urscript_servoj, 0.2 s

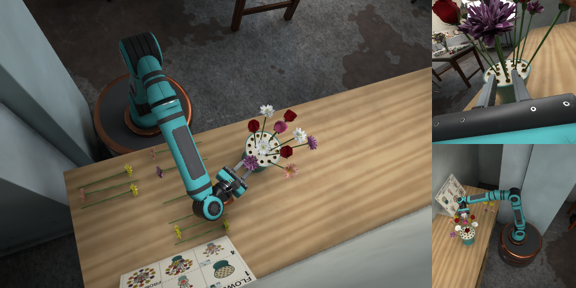R joints 4 12 102 75 105 63, 684 170 1002, -28 95 -12, 96 28 -1, 28. Base. Camera 832 -183 1968, -26 28 -92, 51 85 11
servoj([0.0618, 0.2021, 1.7845, 1.3104, 1.8309, 1.1017])
rq_move(190)
set_base([0.000, 0.000, 0.0000])

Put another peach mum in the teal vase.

servoj([0.0930, 0.1932, 1.7280, 1.1980, 1.8894, 0.9570])
